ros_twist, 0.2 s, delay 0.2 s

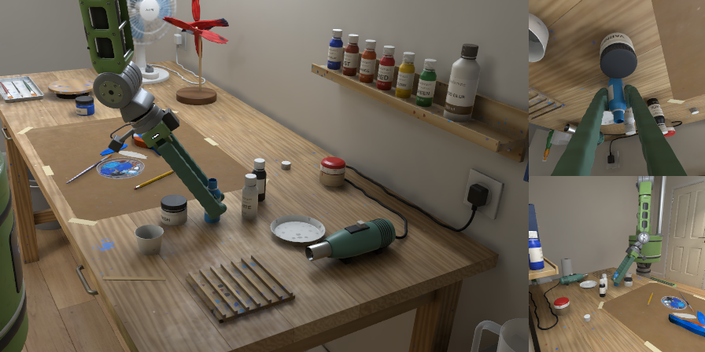R 632 227 49, 53 -22 -82, 38 93 0, 33. Camera 122 -788 641, 48 77 -42, 86 -51 5

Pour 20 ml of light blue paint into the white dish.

twist: {linear: {x: -0.002, y: 0.000, z: 0.034}, angular: {x: 0.00, y: 0.00, z: 0.00}}
gripper: {position: 0.030}
